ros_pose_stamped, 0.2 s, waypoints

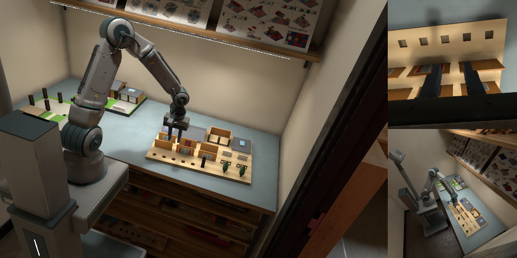R 390 -241 122, 0 0 -100, -8 100 0, 33. Base. Camera -572 -520 854, 82 17 -55, 29 -94 15
pose: {position: {x: 0.3897, y: -0.2413, z: 0.1215}, orientation: {x: -0.042, y: 0.999, z: -0.002, w: 0.000}}
gripper: {position: 0.0326}
base: {forward: 0.0000, left: 0.0000, turn_left: 0.000}

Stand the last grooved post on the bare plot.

pose: {position: {x: 0.3854, y: -0.2950, z: 0.1215}, orientation: {x: -0.009, y: 1.000, z: -0.001, w: -0.004}}
base: {forward: -0.0001, left: 0.0000, turn_left: -0.001}
